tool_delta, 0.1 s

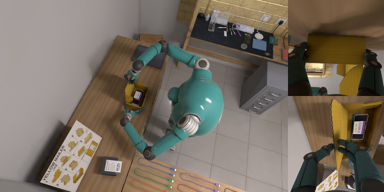R -69 1253 799, -28 96 8, 91 29 -31, 8, tips 0 -12 145, 12 12 147, -12 13 147. L -32 1468 675, 26 54 80, -95 0 31, 126, tips 0 80 143, 12 -77 144, -12 -80 143. Base. Camera 1510, 3 88 47, 100 -4 0

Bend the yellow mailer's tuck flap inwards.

R500501500508499500492t500505500i500495500m500495500 L500500501500500500499t500490504i500506503m500510504 B500500500
